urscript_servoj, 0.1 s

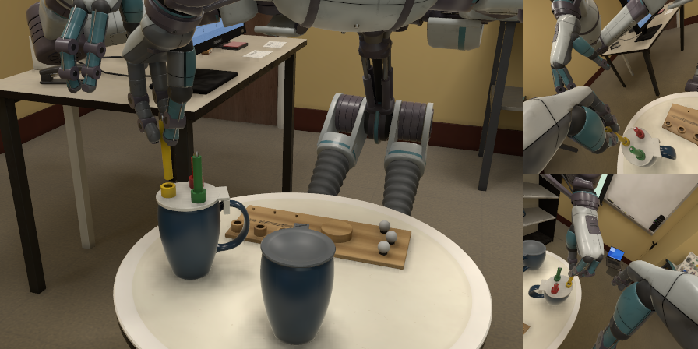R joints 99 58 -36 130 -117 103 -126, 645 -253 280, 0 0 -100, 100 0 0, 119, tips 21 -13 152, 30 130 154, 6 130 155. L joints 133 20 -90 83 126 -72 -57, 720 -125 227, 1 1 -100, 44 90 1, 0, tips 21 -46 153, 34 -65 154, 9 -68 155. Torso joints 280. Camera 1346 269 474, -85 -35 -40, -38 93 1
servoj([1.7192, 1.0107, -0.6367, 2.2673, -2.0389, 1.7951, -2.2043]) # right
rq_move(0) # right
set_thumb([0.021, -0.013, 0.152]) # right
set_index([0.030, 0.130, 0.154]) # right
set_middle([0.006, 0.130, 0.155]) # right
servoj([2.3259, 0.3519, -1.5737, 1.4479, 2.2036, -1.2571, -1.0032]) # left
rq_move(255) # left
set_thumb([0.021, -0.046, 0.153]) # left
set_index([0.034, -0.065, 0.154]) # left
set_middle([0.009, -0.068, 0.155]) # left
set_torso([0.280])

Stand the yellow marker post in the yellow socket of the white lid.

servoj([2.3212, 0.3569, -1.5716, 1.4562, 2.2005, -1.2474, -1.0050]) # left
rq_move(254) # left
set_thumb([0.021, -0.050, 0.152]) # left
set_index([0.034, -0.063, 0.154]) # left
set_middle([0.009, -0.065, 0.154]) # left
